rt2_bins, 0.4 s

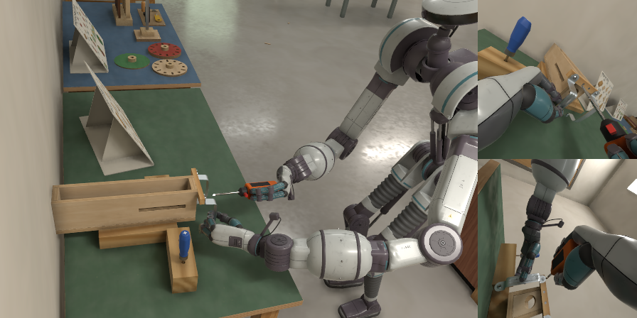R 742 198 962, 99 13 -8, -7 85 52, 35, tips 10 32 151, 30 84 154, 7 91 155. L 864 223 893, 13 -95 -29, -99 -13 -2, 2, tips 22 -45 153, 31 -67 155, 5 -68 154. Base. Camera 1146 1197 1888, -26 -76 -60, -97 23 13

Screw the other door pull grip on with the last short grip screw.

0 136 109 127 126 128 128 212 127 128 128 128 128 128 128 128 128 126 128 128 128 128 128 255 128 128 128 128 128 128 128 128 128 128 128 128
